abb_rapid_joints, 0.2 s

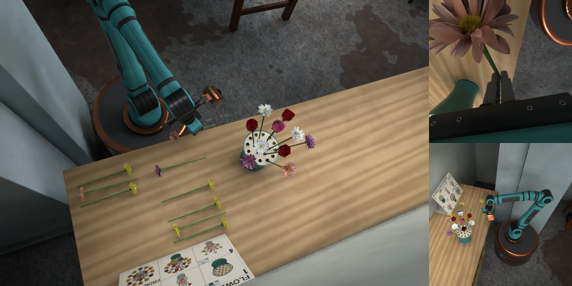R joints -5 -23 124 15 70 -96, 452 87 930, 14 25 -96, -98 -10 -17, 4. Base. Camera 832 -183 1968, -26 28 -92, 51 85 11
MoveAbsJ [-4.9,-22.6,123.7,14.7,69.8,-96.0], vmax, fine, tool0;
g_MoveTo 4.4;
Set_base [0.0,0.0,0.0];

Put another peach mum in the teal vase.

MoveAbsJ [-16.8,-21.9,119.8,2.6,69.8,-87.9], vmax, fine, tool0;
g_MoveTo 6.9;
Set_base [-0.1,-0.1,0.0];
